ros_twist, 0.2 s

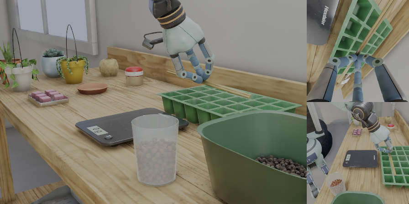R 598 367 115, 37 37 -85, 61 60 52, 0, tips 0 -11 146, 6 3 145, -5 3 146. Camera 673 -503 289, -21 94 -26, 98 21 -3

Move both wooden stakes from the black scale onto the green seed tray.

twist: {linear: {x: 0.102, y: 0.037, z: -0.050}, angular: {x: 0.34, y: -0.39, z: 0.00}}
gripper: {position: 0.000}
thumb: {thumb_x: 0.000, thumb_y: 0.000, thumb_z: 0.000}
index: {index_x: 0.000, index_y: 0.000, index_z: 0.000}
middle: {middle_x: 0.000, middle_y: 0.000, middle_z: 0.000}
